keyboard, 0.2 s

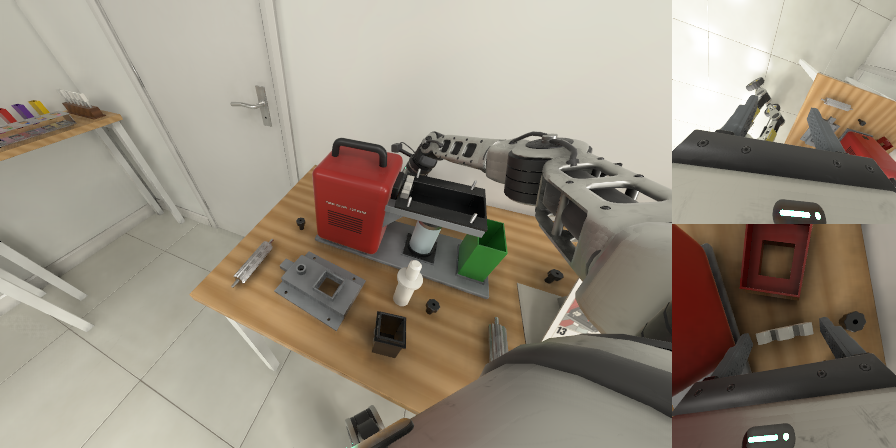R 188 461 596, -36 91 19, 45 0 89, 94. L -407 154 121, 0 100 0, 31 0 95, 70. Base. Head -22 45. Camera 511, 0 71 71, 100 0 0

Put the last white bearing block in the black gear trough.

R> x40
